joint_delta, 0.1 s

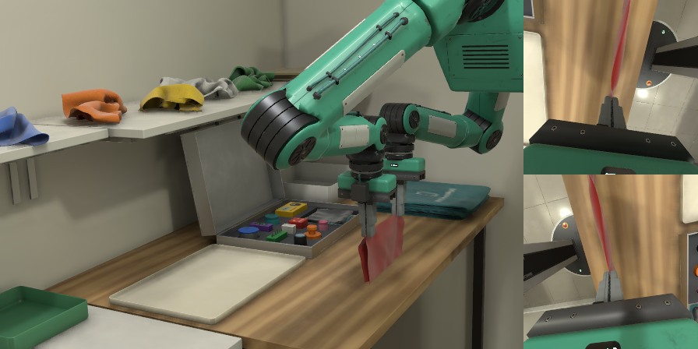R joints 17 24 -70 123 26 -101 -11, 275 -28 135, -2 7 -100, 100 -3 -2, 2. L joints 43 46 -97 131 37 -79 -1, 278 145 135, 1 -7 -100, -100 3 -1, 2. Torso joints 842. Base. Camera -279 1518 585, 50 -84 -21, -87 -50 -4

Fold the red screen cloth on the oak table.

R500499500499500500500498 L500501500500500501499498 B500500500
